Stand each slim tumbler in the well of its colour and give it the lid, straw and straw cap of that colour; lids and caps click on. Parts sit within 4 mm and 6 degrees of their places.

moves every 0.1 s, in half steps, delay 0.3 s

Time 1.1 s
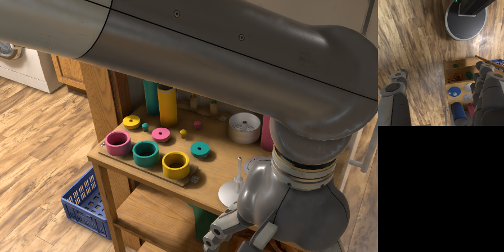C538 R527614321500600500426500567152t500408676i530590678m500590678r470590678e436510304

hold
B504500501
B516500505
B531500510
B544501514
B553501517
B557501517
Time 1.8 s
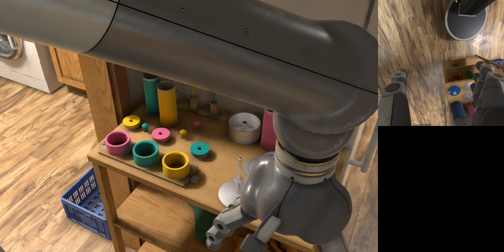C538 R531614327500600500425500566152t500408676i530590678m500590678r470590678e440509310

B555501516
B549501515
B539501512
B525500508
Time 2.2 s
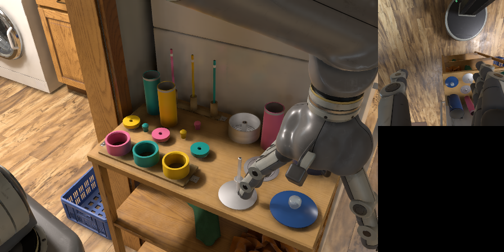C538 R545614353500600500421500562152t500408676i530590678m500590678r470590678e456510330

B510500502
hold
hold
hold
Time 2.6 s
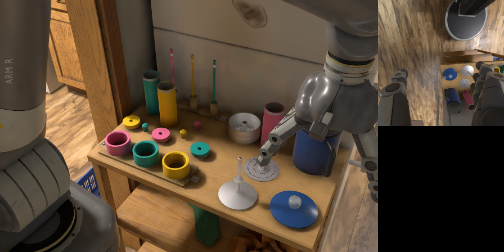C538 R552614366500600499420500560152t500408676i530590678m500590678r470590678e463510340

hold
hold
hold
hold
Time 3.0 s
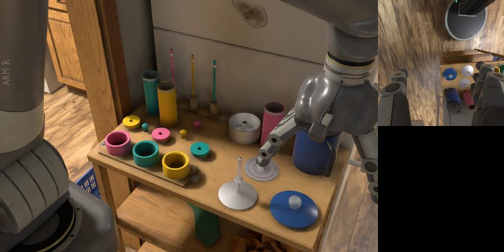C538 R552614365500600500420500560152t500408676i530590678m500590678r470590678e463510340

hold
R501502508t500508500i500492500m500492500r500492500
R500506519500498500500t500512500i500488500m500488500r500488500
R503514537500494500500i500489500m500489500r500489500
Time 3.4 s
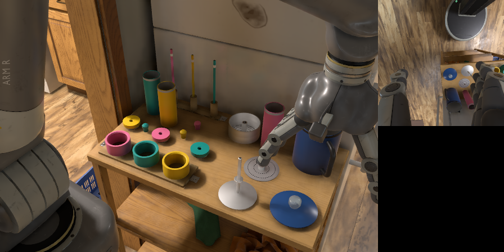C538 R552614365500600500420500560152t500408676i530590678m500590678r470590678e463510340

R503520554500492500500t500509499i500490499m500490499r500490499
R504526575500488500500t500507499i500489499m500489499r500489499
R505532590500486500500t500507500i500489500m500489500r500489500
R505534596500486500500t500507500i500488500m500488500r500488500
